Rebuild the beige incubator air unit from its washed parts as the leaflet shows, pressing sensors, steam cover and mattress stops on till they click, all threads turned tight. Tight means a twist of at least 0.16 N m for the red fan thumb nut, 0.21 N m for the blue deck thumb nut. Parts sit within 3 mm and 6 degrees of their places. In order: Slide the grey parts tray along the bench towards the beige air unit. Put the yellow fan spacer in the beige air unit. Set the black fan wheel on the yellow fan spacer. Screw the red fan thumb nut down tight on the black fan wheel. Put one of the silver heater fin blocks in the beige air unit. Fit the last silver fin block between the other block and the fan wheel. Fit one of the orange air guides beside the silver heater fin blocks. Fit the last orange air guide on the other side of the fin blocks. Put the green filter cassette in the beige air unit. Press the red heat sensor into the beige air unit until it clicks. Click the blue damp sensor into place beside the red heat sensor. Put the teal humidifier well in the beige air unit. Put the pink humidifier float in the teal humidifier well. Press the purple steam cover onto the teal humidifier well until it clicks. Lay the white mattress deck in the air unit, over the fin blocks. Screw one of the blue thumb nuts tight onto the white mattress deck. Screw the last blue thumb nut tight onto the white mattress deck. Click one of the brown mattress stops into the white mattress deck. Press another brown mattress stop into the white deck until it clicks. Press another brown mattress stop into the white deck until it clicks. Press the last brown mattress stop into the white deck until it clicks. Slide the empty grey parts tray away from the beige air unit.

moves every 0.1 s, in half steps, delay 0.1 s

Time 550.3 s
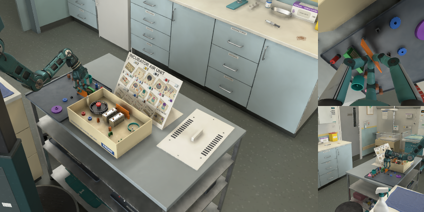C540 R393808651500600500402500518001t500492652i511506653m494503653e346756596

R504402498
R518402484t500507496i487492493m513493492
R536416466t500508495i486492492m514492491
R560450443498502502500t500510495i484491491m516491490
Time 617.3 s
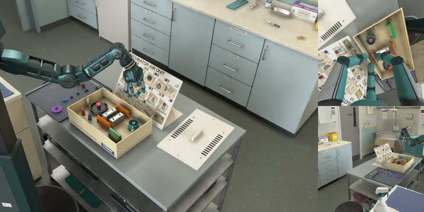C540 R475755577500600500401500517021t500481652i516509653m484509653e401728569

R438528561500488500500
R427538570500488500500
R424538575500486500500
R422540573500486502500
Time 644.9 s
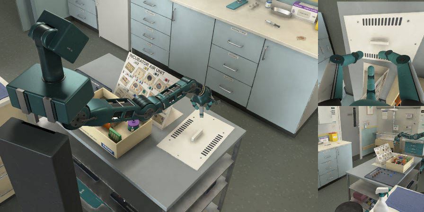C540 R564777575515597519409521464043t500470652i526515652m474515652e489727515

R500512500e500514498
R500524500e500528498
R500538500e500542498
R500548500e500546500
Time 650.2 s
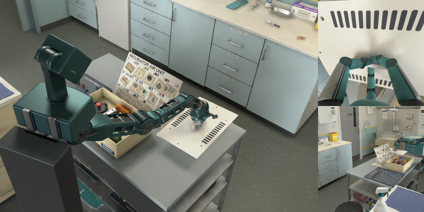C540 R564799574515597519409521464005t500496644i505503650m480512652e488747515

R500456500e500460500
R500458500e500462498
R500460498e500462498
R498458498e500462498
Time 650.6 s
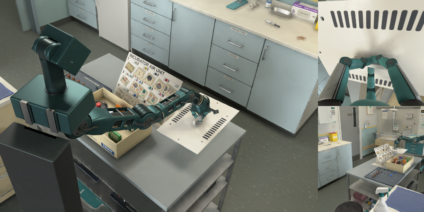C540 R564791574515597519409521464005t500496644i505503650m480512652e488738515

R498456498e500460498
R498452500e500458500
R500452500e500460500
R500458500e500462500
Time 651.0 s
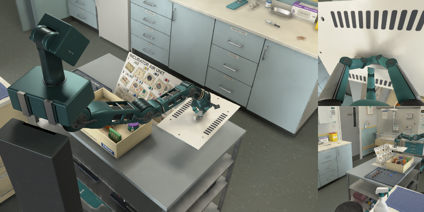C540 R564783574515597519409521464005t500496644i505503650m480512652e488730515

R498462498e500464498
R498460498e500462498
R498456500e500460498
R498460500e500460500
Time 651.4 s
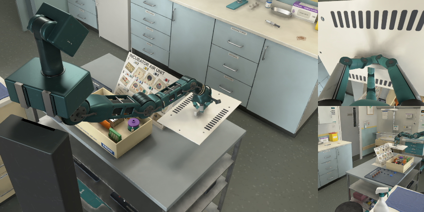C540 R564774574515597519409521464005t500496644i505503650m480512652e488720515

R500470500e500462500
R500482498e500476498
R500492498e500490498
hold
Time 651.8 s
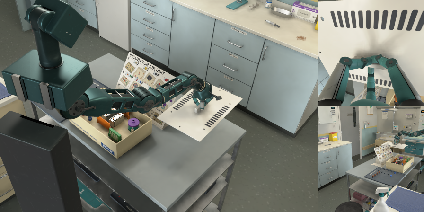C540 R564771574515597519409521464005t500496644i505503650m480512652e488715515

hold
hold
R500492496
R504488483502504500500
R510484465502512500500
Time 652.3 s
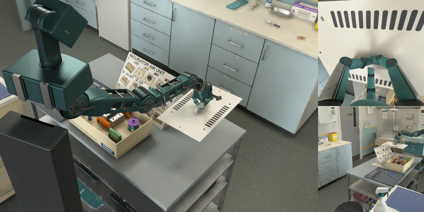C540 R564770574515597519409521464005t500496644i505503650m480512652e488716514

R519486437502522500500
R528492412500530500500
R531500396500536500500
R532500392502540500500
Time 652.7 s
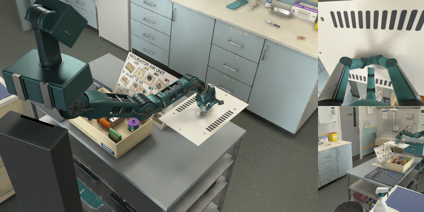C540 R568769563517597517405521477005t500496644i505503650m480512652e488722509

R528500392502540500500
R524500393502540500500
R520502393500540500500
R518500391500538500500
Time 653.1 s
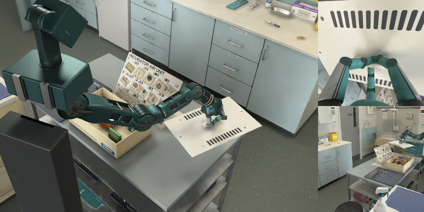C540 R574770541522597513402521504005t500496644i504503650m480512652e488729501

R512500392500538500500
R508500392500540500500
R504500395500540500500
R502500395502540498500
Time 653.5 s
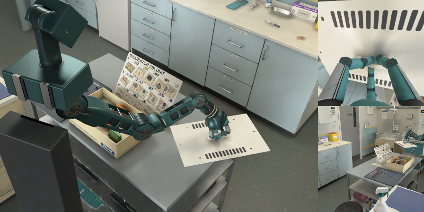C540 R577771519524597507407521531005t500496644i505503650m480512652e488733493

R496502396502538498500
R492500396500538500500
R491498398500538500500
R487500401500540500500
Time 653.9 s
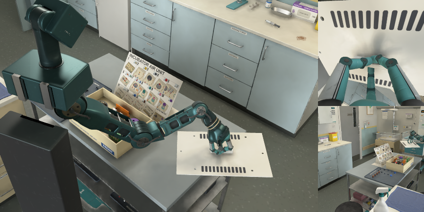C540 R577772497526596501420521555005t500496643i505503650m480512652e487737486

R483502401500540500500
R479500404502540500500
R475500404502538500500
R471502407500538500500
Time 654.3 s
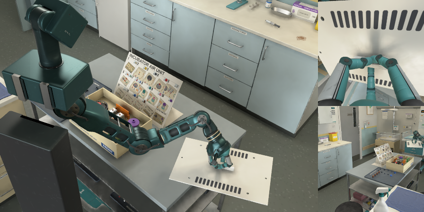C540 R573773474526596494441521578005t500496643i505503650m480512652e486740477

R470500409500540500500
R468500411500540500500
R466500413500538500500
R462500414500538500500
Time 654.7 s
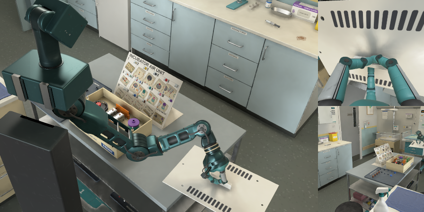C540 R567774455523597487465520591005t500496643i504503650m480512652e485742471

R459500418502540500500
R455500419502540500500
R453502423500538500500
R451502425500538500500
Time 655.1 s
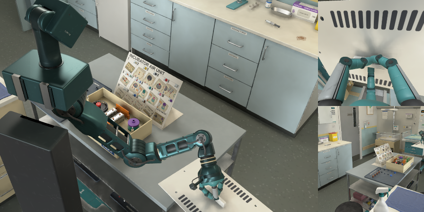C540 R560774440519597483488519597005t500496643i505503650m480512652e484743466

R450500427500540498500
R446500430500540500500
R444500432502538500500
R445500436502538500500
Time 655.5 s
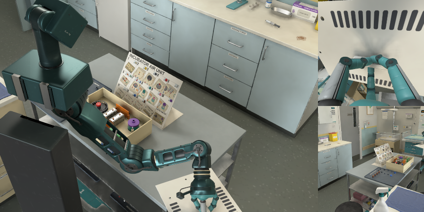C540 R549775425514597479515519597005t500496643i505503650m480512652e482745460

R445500440500538500500
R452502447500534500500
R463510460500524500500
R477518476500514500500
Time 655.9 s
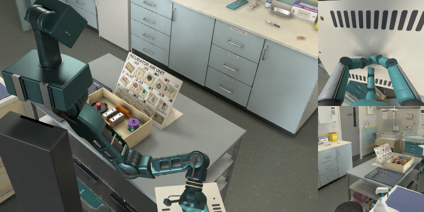C540 R537776411508597477542518589005t500496643i505503650m480512652e479746454

R489514491
hold
R500498502
hold
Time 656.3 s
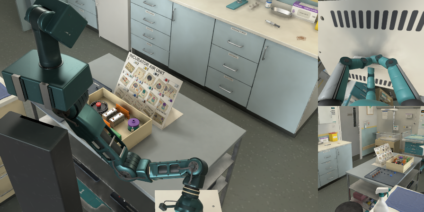C540 R535779409507597477546518587005t500496643i504503650m480512652e478746453

hold
hold
hold
B500500502
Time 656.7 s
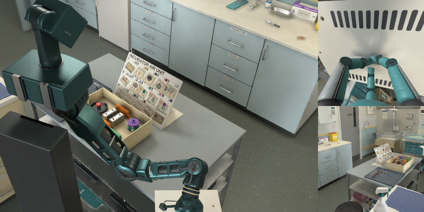C540 R535779409507597476545518587005t500496643i505503650m480512652e478746453

B500500507
B500500516
B500500526
B500500535
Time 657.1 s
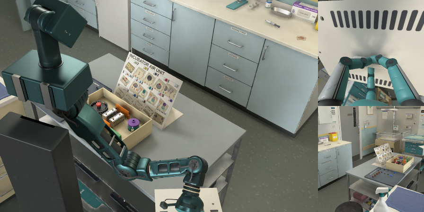C540 R537779412508597477543518589005t500496643i505503650m480512652e478746454

R498496504 B500500543
B500500550
B500500557
B500500564
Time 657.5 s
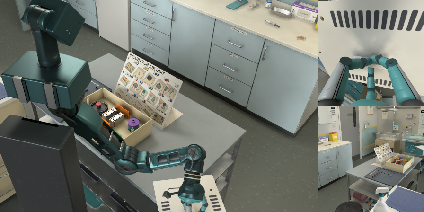C540 R540779430511597478529518594005t500496643i505503650m480512652e476746463

B500500570
B500500575
R498496502 B500500579
R498496502500500498500 B500500583
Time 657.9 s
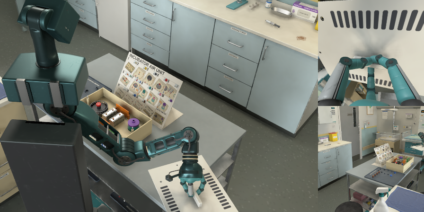C540 R542779451515597480512518598005t500496643i505503650m480512652e473746471

B500500586
B500500587
B500500588
B500500589
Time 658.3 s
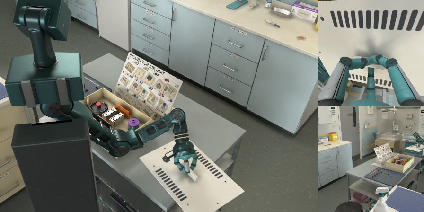C540 R537779480520597485488518598005t500496643i505503650m480512652e466747483

B500500588
B500500585
B500500582
B500500578
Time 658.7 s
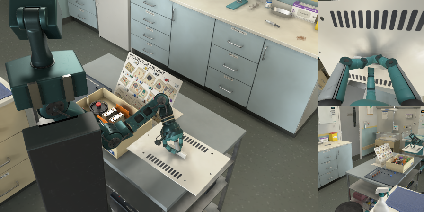C540 R524779511523597490462518591005t500496643i505503650m480512652e453747495

B500500574
B500500568
B500500562
R500496498 B500500555
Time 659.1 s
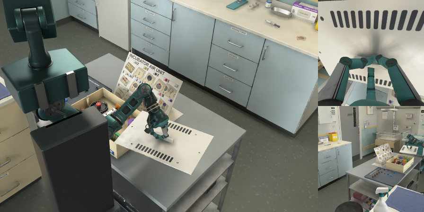C540 R511779528524597495446518583005t500496643i504503650m480512652e445747499

B500500548
B500500540
B500500531
R502496498 B500500523
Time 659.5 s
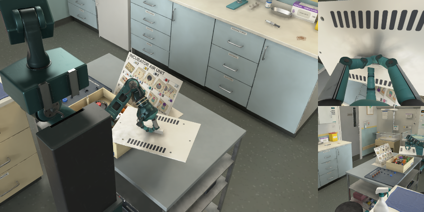C540 R499779538525597498436518575005t500496643i505503650m480512652e437747502

B500500514
hold
B504500501
B512500500
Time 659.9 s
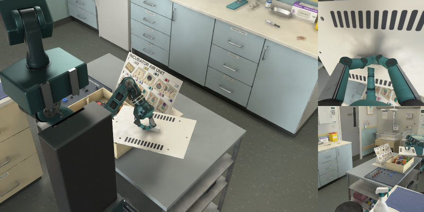C540 R496779541525597499433518573005t500496643i504503650m480512652e435747502

B521500500
B529500499
B536500500
B544500500
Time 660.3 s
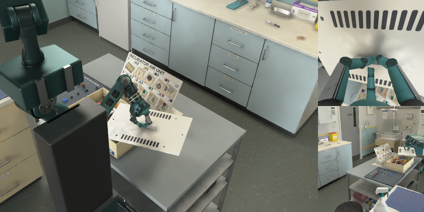C540 R490779547525597499434518573005t500496643i504503650m480512652e430746507

B550500500
B557500500
B561500500
B566500500
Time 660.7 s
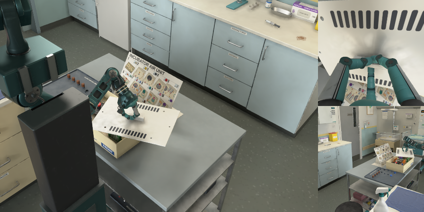C540 R472779563525597499433518573005t500496643i504503650m480512652e410746524

B570500500
B573500500
B576500500
B576500500
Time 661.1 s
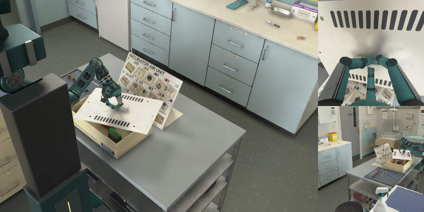C540 R452779580525597499434518573005t500496643i505503650m480512652e393746539

B577500500
B575500500
B574500500
B571500500
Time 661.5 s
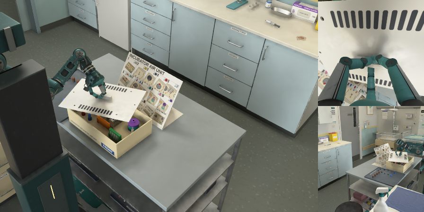C540 R429779601525597499434518573005t500496643i505503650m480512652e370746559

B567500500
B562500500
B557500500
B551500500
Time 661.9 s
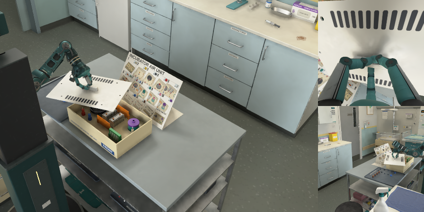C540 R406779621525597499434518572005t500496643i505503650m480512652e345746581

B544500500
B537500500
B530500500
B522500500
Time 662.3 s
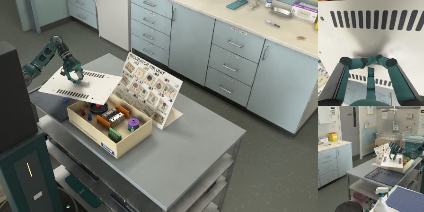C540 R394779631525597499434518572005t500496643i505503650m480512652e333746592

B513500500
hold
B501500496
B500500490
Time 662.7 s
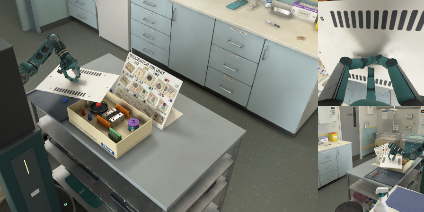C540 R392779633525597499434518573005t500496643i504503650m480512652e330746594

B500500482
B500500474
R498496500 B500500467
B500500460
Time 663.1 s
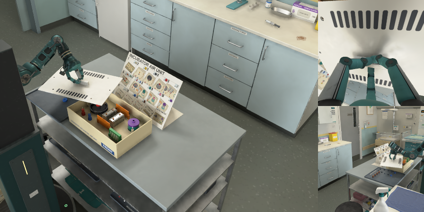C540 R397779629525597498438518576005t500496643i505503650m480512652e333747594

R502496498500502500500 B500500454
B500500448
B500500442
B500500436
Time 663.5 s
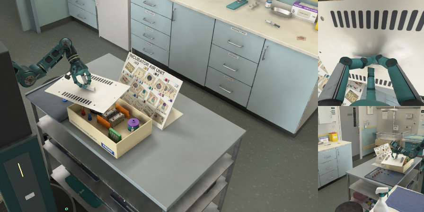C540 R408779617524597494449518584005t500496643i505503650m480512652e340746591

R498496498 B500500431
B500500427
B500500423
R500498498 B500500419
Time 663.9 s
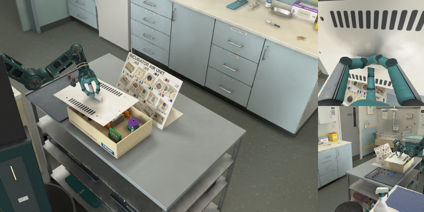C540 R422779597522597489467518593005t500496643i504503650m480512652e349746586

B500500416
B500500414
B500500412
B500500411
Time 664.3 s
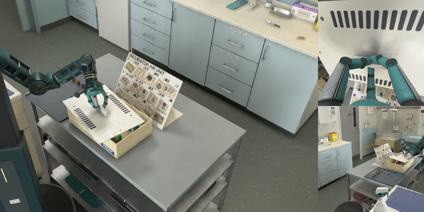C540 R433779571519597484490518598005t500496643i504503650m480512652e359746577

B500500409
B500500410
B500500411
B500500411
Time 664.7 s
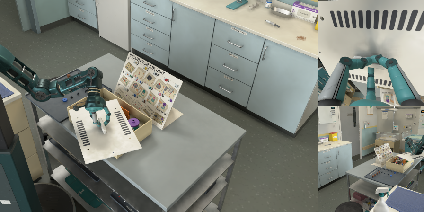C540 R437779540514597480515518597005t500496643i504503650m480512652e367746565

B500500413
B500500417
B500500419
B500500423
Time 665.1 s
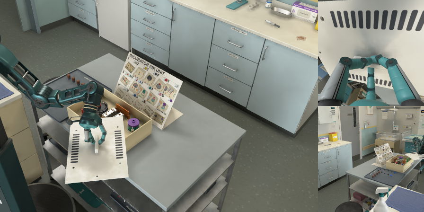C540 R434779511509597477538518591005t500496643i505503650m480512652e372746552

B500500427
B500500432
B500500437
B500500442
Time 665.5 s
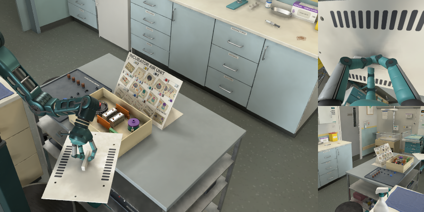C540 R425779488504597476556518581005t500496643i504503650m480512652e374746540

B500500448
B500500455
R500496502 B500500461
B500500468
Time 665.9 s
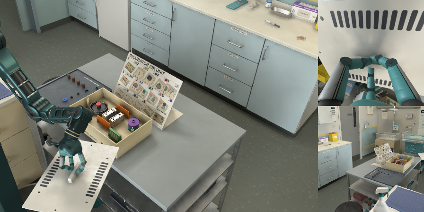C540 R417779473501597475567518572005t500496643i504503650m480512652e373746531

B500500475
B500500483
R500496504 B500500490
hold
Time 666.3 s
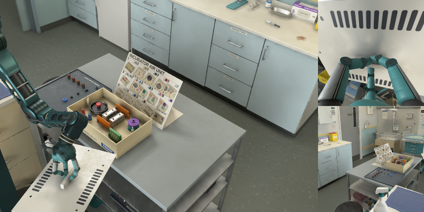C540 R412779466499597475571518568005t500496643i505503650m480512652e373746527

hold
hold
R504490518500496500500
R512484537500490500500
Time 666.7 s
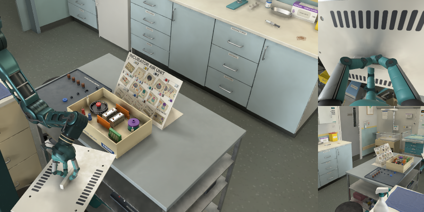C540 R412779467499597475572518568005t500496643i504503650m480512652e373746527

R521488566500484500500
R528496589500478500500
R532502607500474500500
R532504611500472500500
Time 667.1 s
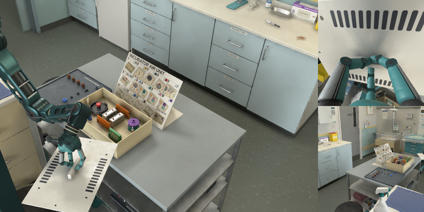C540 R417778481502597475562518576005t500496643i504503650m480512652e372749533

R529504614502470500500
R524504610502470500500
R522504610502470500500
R521504612502470502500
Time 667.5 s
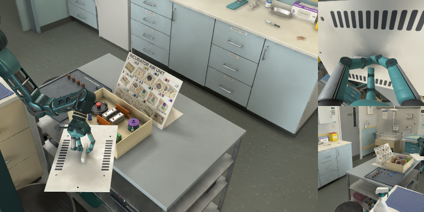C540 R424780504507597477545518587005t500496643i505503650m480512652e369753545

R521504614502468502500
R523504614502466500500
R523506612502466500500
R523504612502468500500
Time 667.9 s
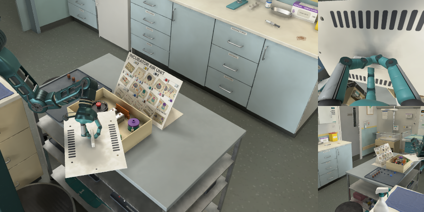C540 R429781530511597480521517596005t500496643i504503650m480512652e366755556

R523504612502468500500
R523504612502466500500
R522504610502466500500
R523502612502468500500
